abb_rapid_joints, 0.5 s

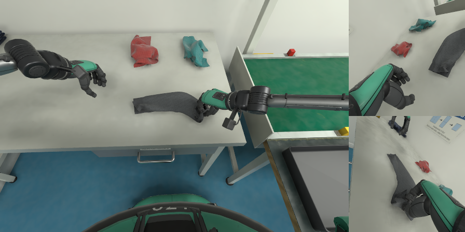R joints 85 62 -116 114 39 -17 38, 450 -135 803, 11 12 -99, 69 71 17, 0, tips 14 38 125, 18 54 126, 4 53 126, -13 48 122, -28 49 109. L joints 94 70 -105 113 63 -43 34, 507 242 895, 0 0 -100, -94 34 0, 36, tips 15 -21 124, 21 -72 125, 4 -73 125, -12 -73 122, -28 -75 109. Torso joints 268. Base. Head -3 52. Camera 116 -4 1308, 54 -3 -84, -5 -100 0
T_ROB_R: MoveAbsJ [85.4,62.2,-115.6,113.6,38.9,-17.0,38.2], vmax, fine, tool0;
T_ROB_R: g_MoveTo 0.4;
T_ROB_R: Set_thumb [13.6,38.3,124.8];
T_ROB_R: Set_index [17.8,54.1,125.7];
T_ROB_R: Set_middle [4.0,53.3,125.5];
T_ROB_R: Set_ring [-13.1,47.8,122.3];
T_ROB_R: Set_little [-27.8,49.2,109.0];
T_ROB_L: MoveAbsJ [94.4,70.3,-104.9,112.5,62.6,-42.5,34.4], vmax, fine, tool0;
T_ROB_L: g_MoveTo 36.4;
T_ROB_L: Set_thumb [14.9,-21.2,124.3];
T_ROB_L: Set_index [20.9,-72.3,125.4];
T_ROB_L: Set_middle [4.2,-72.7,125.0];
T_ROB_L: Set_ring [-12.2,-72.9,121.7];
T_ROB_L: Set_little [-27.7,-74.9,108.9];
Set_torso [267.9];
Set_base [0.0,0.0,0.0];
Set_head [-2.9,51.6];

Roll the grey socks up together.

T_ROB_R: MoveAbsJ [100.9,48.8,-122.1,108.0,74.4,-34.5,18.7], vmax, fine, tool0;
T_ROB_R: g_MoveTo 0.0;
T_ROB_R: Set_thumb [19.0,72.7,107.3];
T_ROB_R: Set_index [19.5,34.0,117.0];
T_ROB_R: Set_middle [4.7,43.4,120.6];
T_ROB_R: Set_ring [-13.0,47.1,122.0];
T_ROB_R: Set_little [-27.5,49.8,108.7];
T_ROB_L: MoveAbsJ [94.5,70.4,-104.9,112.6,62.7,-42.6,34.3], vmax, fine, tool0;
T_ROB_L: g_MoveTo 36.8;
T_ROB_L: Set_thumb [15.2,-20.6,124.6];
T_ROB_L: Set_index [20.5,-72.7,125.4];
T_ROB_L: Set_middle [4.4,-72.1,125.0];
T_ROB_L: Set_ring [-12.0,-72.7,121.7];
T_ROB_L: Set_little [-27.7,-75.0,108.9];
Set_base [0.0,0.1,0.0];
Set_head [-3.0,51.6];
